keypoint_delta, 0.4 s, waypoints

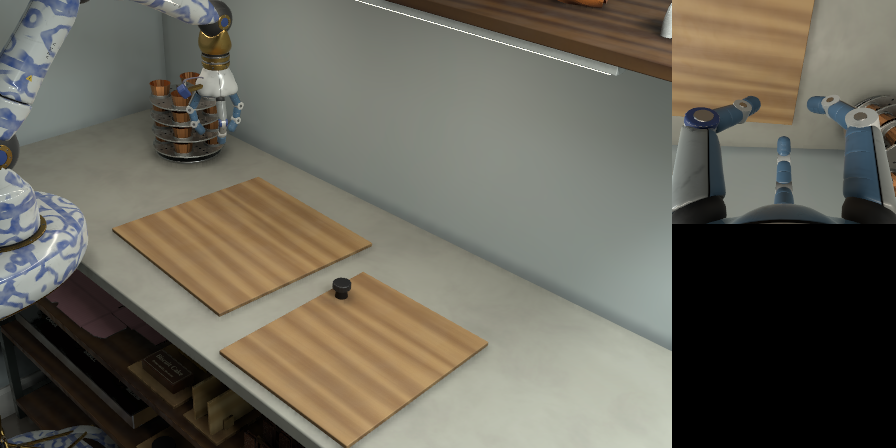R -234 733 1652, -1 100 0, -31 0 95, 61, tips 0 -39 146, 33 19 146, -33 19 146. Base. Camera 917, 2 50 86, 100 -4 0

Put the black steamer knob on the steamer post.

R589534382517499505485500490t500501500i500499500m500499500 B500500500
